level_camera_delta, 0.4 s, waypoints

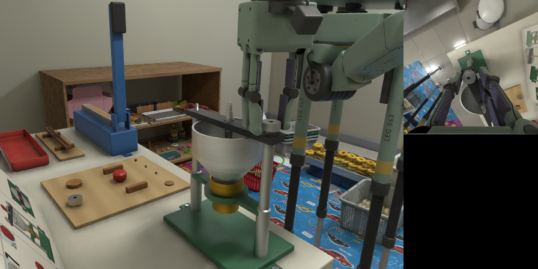R 94 119 439, 1 100 0, -97 1 -25, 35. Camera 1158, 0 31 95, 100 -1 0

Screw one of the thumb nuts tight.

R498500501500399501499
